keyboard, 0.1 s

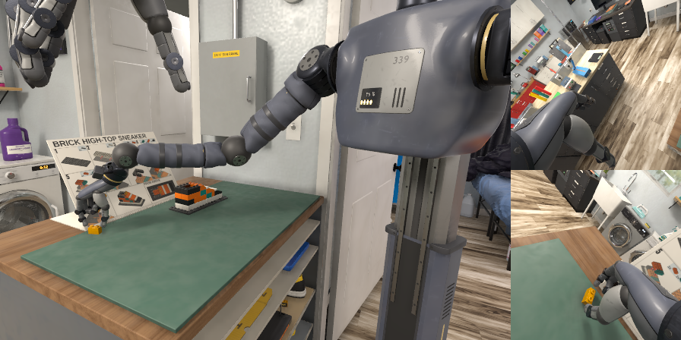R -458 329 783, 0 100 0, -100 0 9, 23, tips 15 20 124, 15 73 125, 6 43 74, -10 40 66, -21 39 59. L -126 -26 275, 0 100 0, 84 0 55, 96, tips 15 12 123, 21 -106 124, 4 -106 125, -13 -107 122, -28 -104 102. Base. Camera 371, 0 21 98, 100 -2 0

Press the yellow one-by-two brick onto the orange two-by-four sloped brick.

R> f5 x4 thumb 0 5 0 index 0 -4 0
